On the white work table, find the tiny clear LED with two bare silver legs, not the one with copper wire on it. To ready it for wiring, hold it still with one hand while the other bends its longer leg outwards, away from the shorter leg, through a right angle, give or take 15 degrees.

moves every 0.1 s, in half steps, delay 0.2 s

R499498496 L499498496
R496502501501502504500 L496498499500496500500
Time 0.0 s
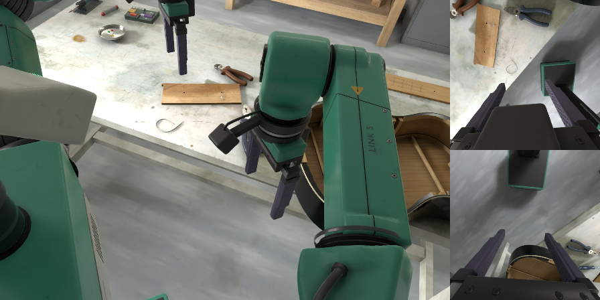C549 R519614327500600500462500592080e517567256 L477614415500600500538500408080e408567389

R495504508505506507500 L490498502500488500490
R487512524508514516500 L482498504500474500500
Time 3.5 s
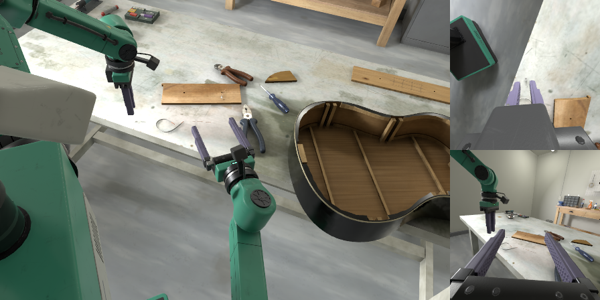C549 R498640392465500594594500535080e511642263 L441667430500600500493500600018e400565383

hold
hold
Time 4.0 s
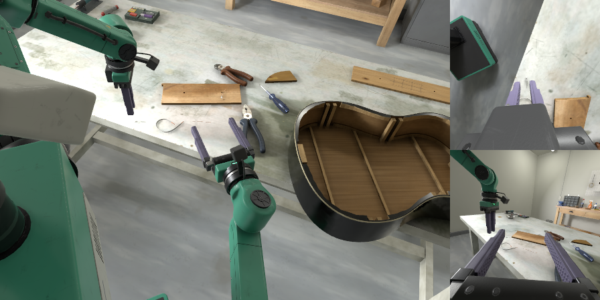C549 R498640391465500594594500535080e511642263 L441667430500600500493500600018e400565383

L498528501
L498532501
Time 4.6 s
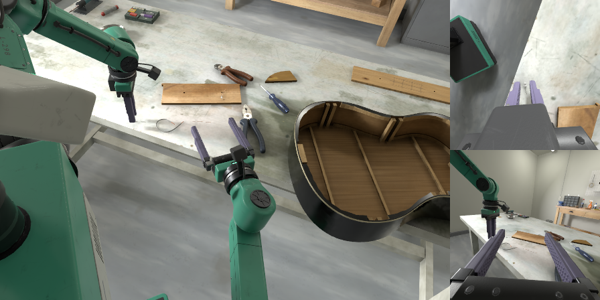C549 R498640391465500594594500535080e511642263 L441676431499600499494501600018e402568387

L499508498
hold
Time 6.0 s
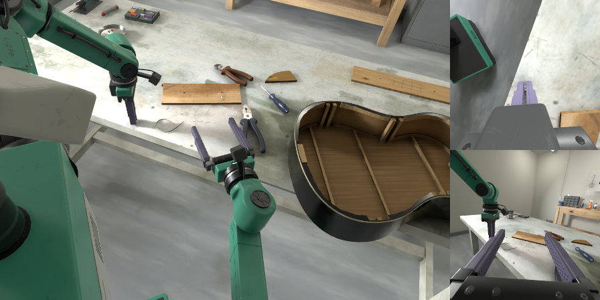C549 R498640391465500594594500535080e511642263 L441678431500600500494500600004e403570388

L528412490501526502500
L545408484500536500500
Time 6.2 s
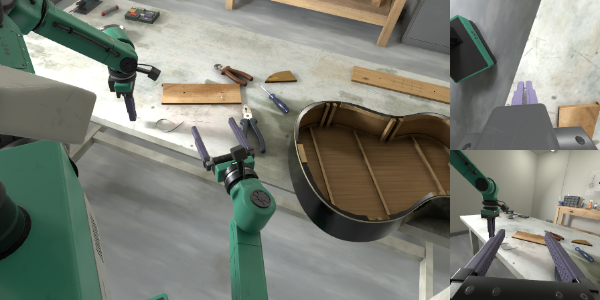C549 R498640391465500594594500535080e511642263 L441673431501600500497500600004e401568386

L561412480498540501500
L573422478498542501500
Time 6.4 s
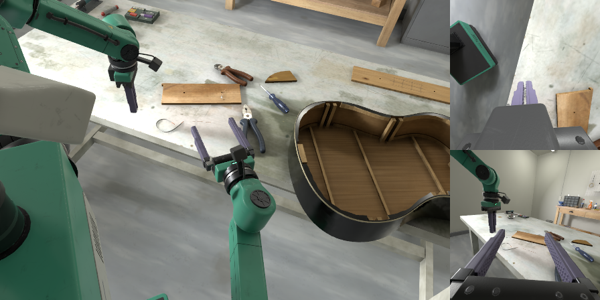C549 R498640391465500594594500535080e511642263 L444664430501600501505499600004e400565383

L585436475498542501500
R500498500500500500490 L593448470498542501500
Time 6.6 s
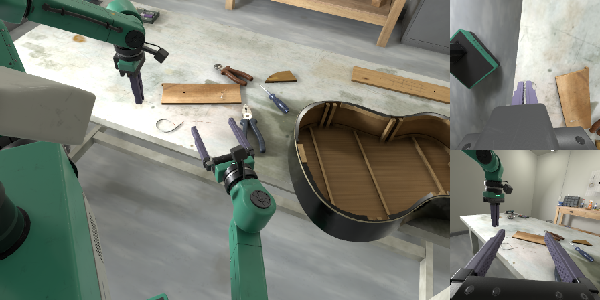C549 R498640391465500594594500535080e511642263 L450655428500600501520499598004e399565382

R498498505 L598460466499542498500e542522538
R494498513500500500460 L598470464499540498500e550522537
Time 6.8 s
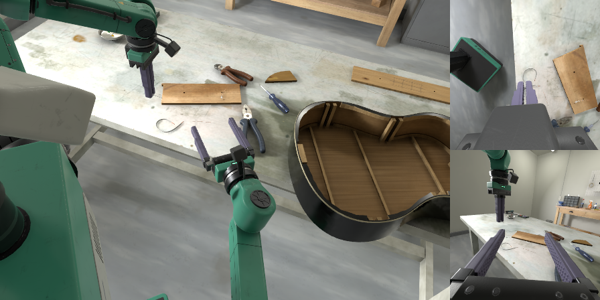C549 R498640391465500594594500535080e511642263 L459647426500600500535500594004e401566385

R491500527 L589480465499536498500e555520533
R487500541500500500485 L578488469499532498500e555510522
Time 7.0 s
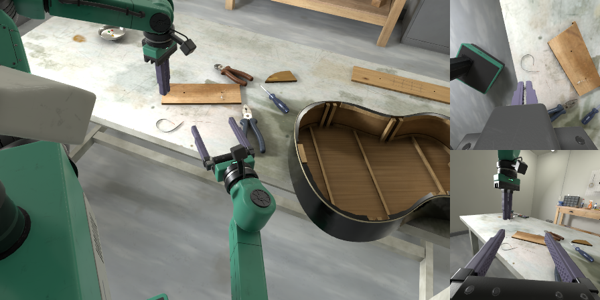C549 R498640392465500594594500535076e511642263 L470643423499600500549500587004e405568389

R485500546 L556494478499524496500
R484500544 L534498483499514496500
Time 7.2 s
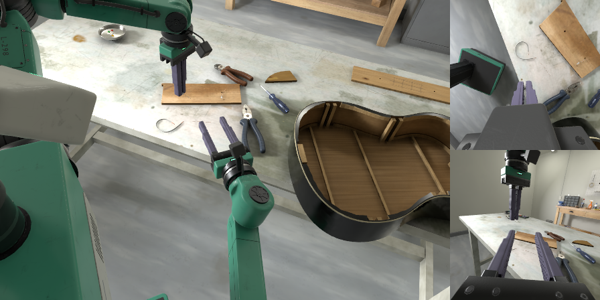C549 R497640395465500594594500535040e510642266 L480641419499600500561501579004e411570392

R485498535 L516498490
R487498528
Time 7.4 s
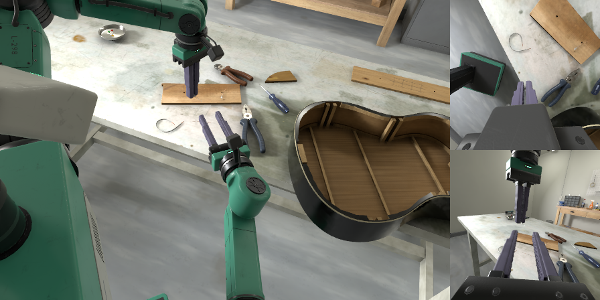C549 R496640399464500593593500536030e508641272 L485640417499600500567501574004e416570393

R492498518
R495498508
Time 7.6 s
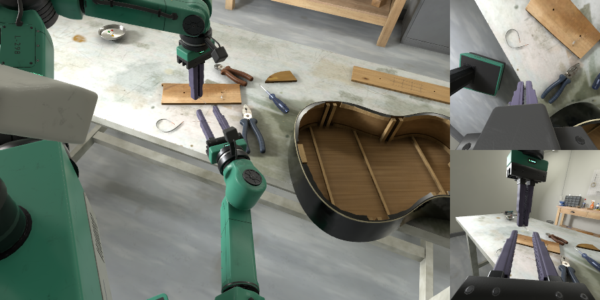C549 R494640405464500593593500536030e506641276 L488640416500600500570500572004e417570394

R499498503
hold
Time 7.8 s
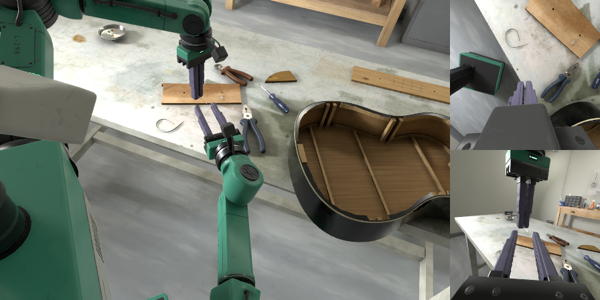C549 R493640407464500593593500536030e505640279 L488640416501600499570500572004e417570394

L499498496500502500500
R499498496
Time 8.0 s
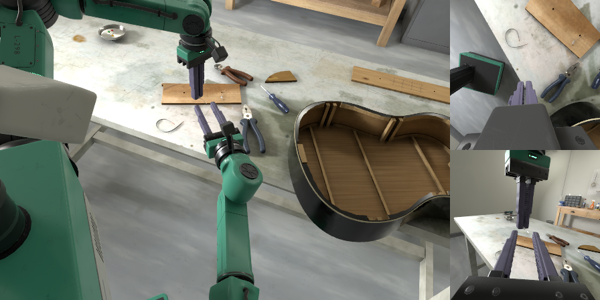C549 R493640408465500594594500535030e505640279 L488640416501600499570500572004e417570394

hold
hold
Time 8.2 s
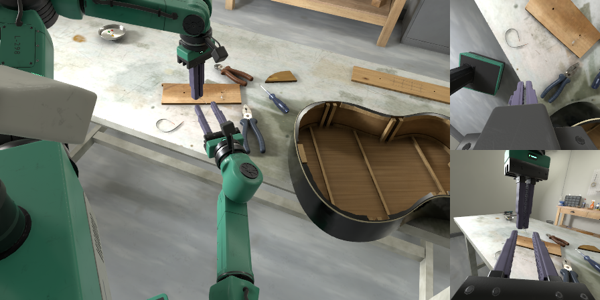C549 R493640408465500594594500535030e505640279 L488640416500600499570500572004e417570394

hold
R497498499
R496498499502502499500
R494496502
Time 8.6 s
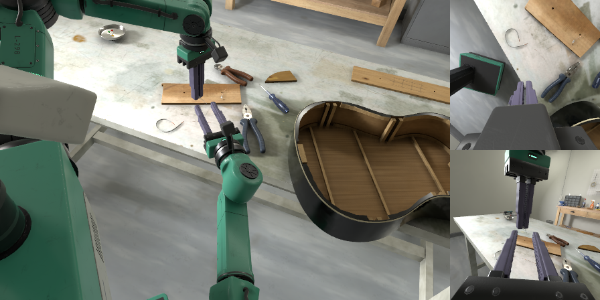C549 R493640408465500594594500535030e505640279 L488640416500600499570500571004e417570394

R492496503
R494496500
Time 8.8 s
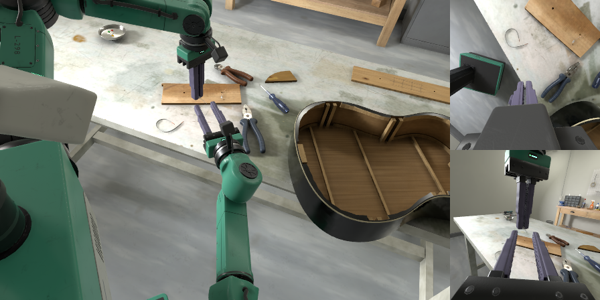C549 R493640408465500594594500535030e504640279 L488640416500600499570500571004e417570394

R492498496
R492498495
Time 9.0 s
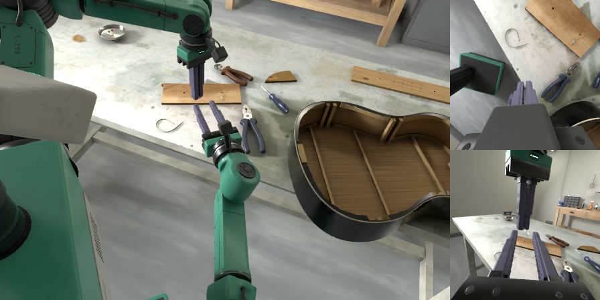C549 R493640409466500594594500534030e504641280 L488640416500600499570500571004e417570394

R492498495
R491498493
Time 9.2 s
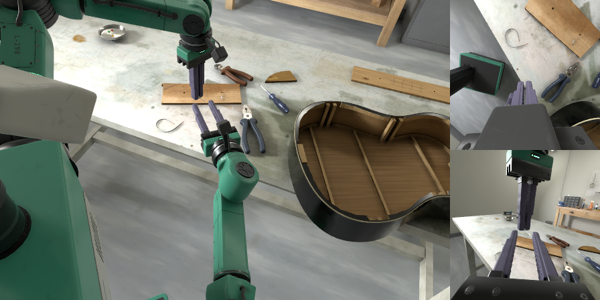C549 R492640409466500594594500534030e503641280 L488640416500600499570500571004e417570394

R491498493
R491498493
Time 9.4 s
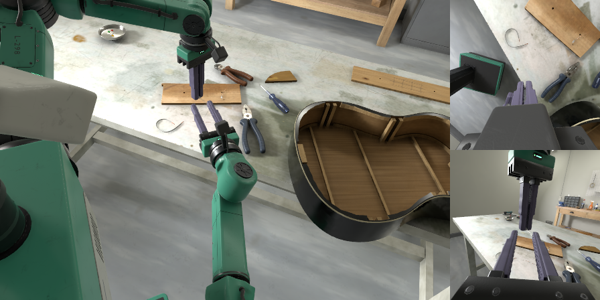C549 R491640408466500594594500534030e503641279 L488640416500600499570500571004e417570394

R486496492 L499498498
R483498494
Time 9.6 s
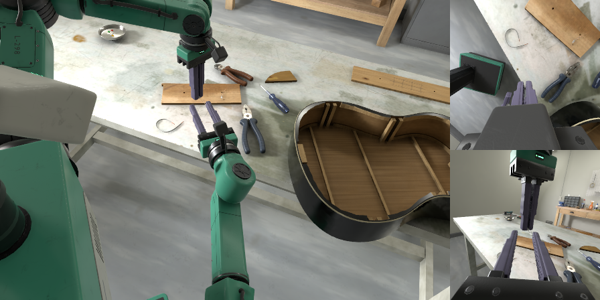C549 R490640408466500594594500534030e504641279 L488640416500600499570500571004e417570394

R480498497
R478498499
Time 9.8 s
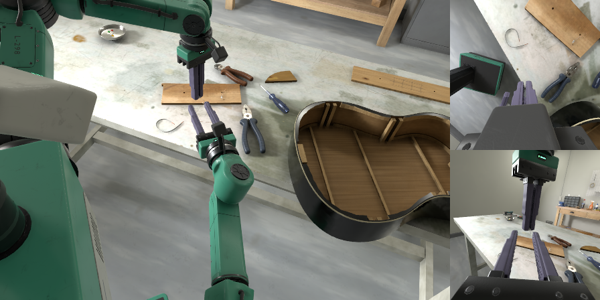C549 R489640407466500594594500534030e504642278 L488640416500600499570500571004e418570394

R479496501
R482496502
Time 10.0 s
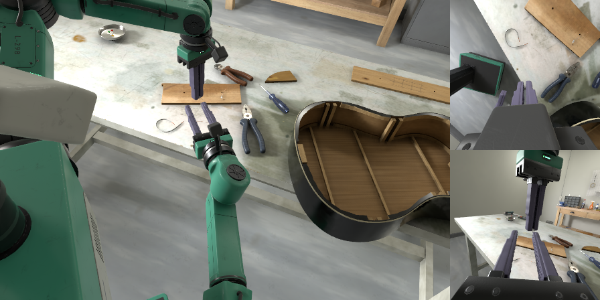C549 R488640407466500594594500534030e503642278 L489640416500600499570500571004e418570394

R486498503
R490500502
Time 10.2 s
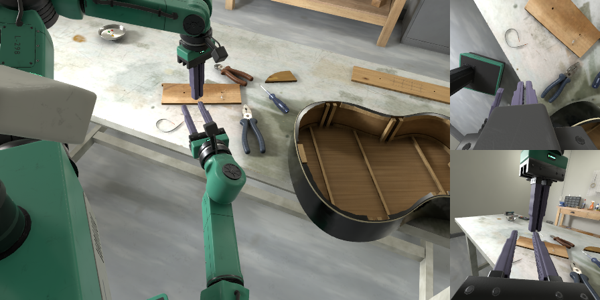C549 R485640408466500594594500534030e503643278 L488640416500600499570500571004e418570394

R494498500
hold
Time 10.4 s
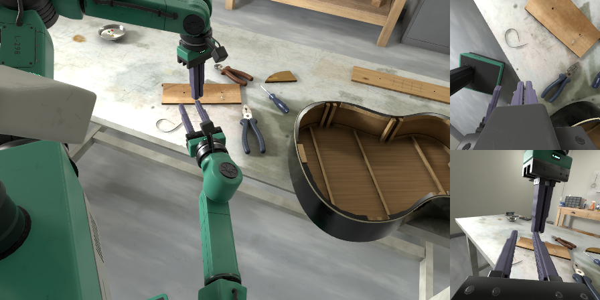C549 R484640408466500594594500534030e502643279 L488640416500600499570500571004e418570394

R499498498
hold
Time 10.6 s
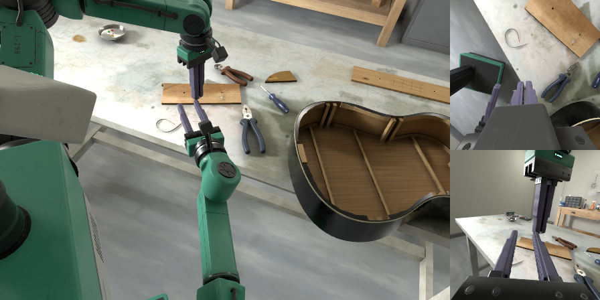C549 R483640409466500594594500534030e501643279 L489640416500600499570500571004e418570394

hold
R500498489
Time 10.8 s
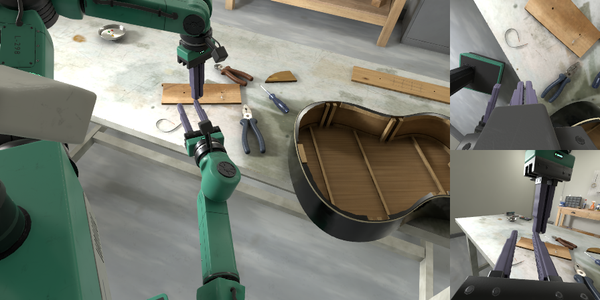C549 R483640409466500594594500534030e501643279 L489640416500600499570500571004e418570394

R505498479 L497498497
R512498464 L488498502503498501500
R514498452 L477498506
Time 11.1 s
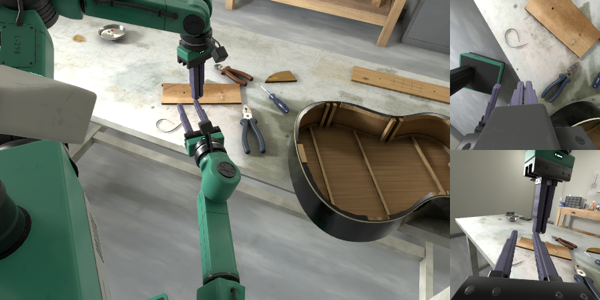C549 R483640408466500594594500534030e502643279 L488640416500600499570500571004e418570394

R515498448 L458498513
R514498452 L438500523
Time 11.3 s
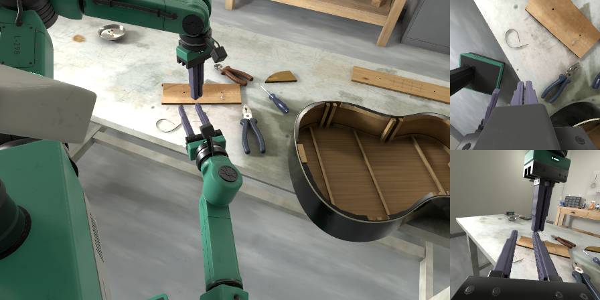C549 R484640405466500594594500534030e504644275 L488640416500600500570500571004e417570394

R509496467 L421506529
R506498481 L412510532
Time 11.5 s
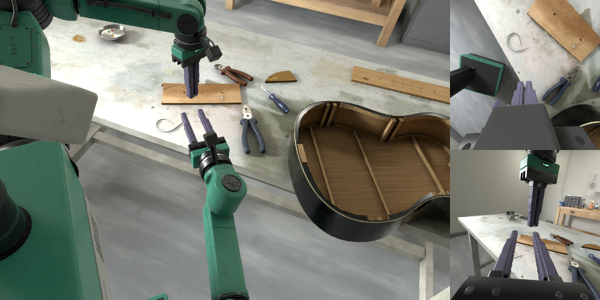C549 R486640401466500594594500534030e506644270 L485640417500600500570500572004e413572394

R503498490 L409516536
R500498494 L411524535
